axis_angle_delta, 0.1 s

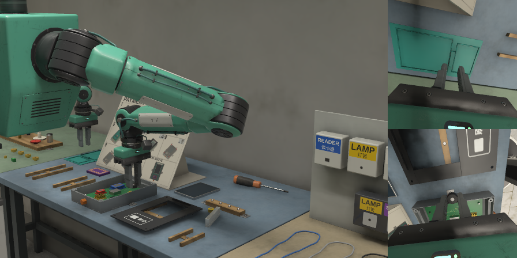R 358 -101 82, 1 0 -100, -100 0 -1, 22. L 561 456 68, 0 1 -100, -100 0 0, 23. Base. Camera -654 -1344 638, 70 68 -23, 70 -72 0

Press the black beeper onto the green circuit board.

right position: -1.4 5.4 -0.2; rotation: 0.99 0.12 0.04 0.2; gripper: 0.0
left position: 0.0 0.0 0.0
base: 0.0 0.0 0.0
